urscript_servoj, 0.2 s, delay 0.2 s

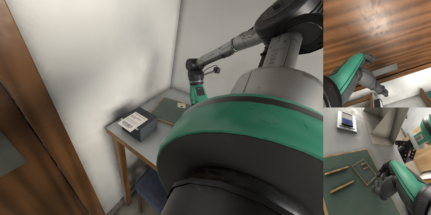R joints 18 125 -58 91 -46 85 14, 160 -618 974, 2 -16 -99, -66 74 -13, 3, tips 17 33 106, 18 59 107, 6 43 73, -10 40 65, -21 39 59. L joints -31 13 30 137 122 -48 27, 346 220 1103, 21 -91 36, -98 -19 8, 96, tips 15 12 123, 21 -106 124, 4 -106 125, -13 -107 122, -28 -104 102. Torso joints 280. Base. Head -60 33. Camera 83 -77 1351, 37 -73 -58, -86 -50 8
servoj([0.3068, 2.1851, -1.0072, 1.5846, -0.7950, 1.4878, 0.2436]) # right
rq_move(248) # right
set_thumb([0.017, 0.033, 0.106]) # right
set_index([0.018, 0.059, 0.107]) # right
set_middle([0.006, 0.043, 0.073]) # right
set_ring([-0.010, 0.040, 0.065]) # right
set_little([-0.021, 0.039, 0.059]) # right
servoj([-0.5445, 0.2194, 0.5266, 2.3925, 2.1264, -0.8307, 0.4672]) # left
rq_move(0) # left
set_thumb([0.015, 0.012, 0.123]) # left
set_index([0.021, -0.106, 0.124]) # left
set_middle([0.004, -0.106, 0.125]) # left
set_ring([-0.013, -0.107, 0.122]) # left
set_little([-0.028, -0.104, 0.102]) # left
set_torso([0.280])
set_base([0.000, 0.000, 0.0000])
set_head([-1.0480, 0.5751])

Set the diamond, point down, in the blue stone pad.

servoj([0.2202, 2.0167, -0.8242, 1.4049, -0.7997, 1.6866, 0.1937]) # right
rq_move(246) # right
set_index([0.018, 0.060, 0.108]) # right
set_middle([0.007, 0.043, 0.074]) # right
set_ring([-0.010, 0.040, 0.067]) # right
set_little([-0.021, 0.038, 0.059]) # right
servoj([-0.5445, 0.2189, 0.5275, 2.3919, 2.1278, -0.8322, 0.4664]) # left
set_base([0.000, 0.000, 0.0001])
set_head([-1.0453, 0.5752])
